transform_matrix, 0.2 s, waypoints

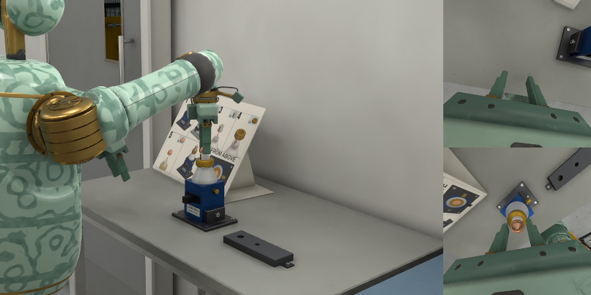R 563 21 201, 0 0 -100, -47 -88 0, 37. L 427 222 104, 37 0 -93, 1 -100 0, 40. Base. Camera -434 -1250 626, 62 74 -25, 77 -64 1
right matrix: 0.880 -0.475 0.003 0.563 -0.475 -0.880 -0.002 0.021 0.004 0.000 -1.000 0.201; gripper: 0.037
left matrix: 0.930 0.005 0.367 0.427 0.004 -1.000 0.004 0.222 0.367 -0.003 -0.930 0.104; gripper: 0.040
base: 0.000 0.000 0.000

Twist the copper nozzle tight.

right matrix: 0.999 -0.049 -0.004 0.562 -0.049 -0.999 -0.006 0.021 -0.003 0.006 -1.000 0.201
left matrix: 0.930 0.005 0.367 0.427 0.004 -1.000 0.005 0.222 0.367 -0.003 -0.930 0.104
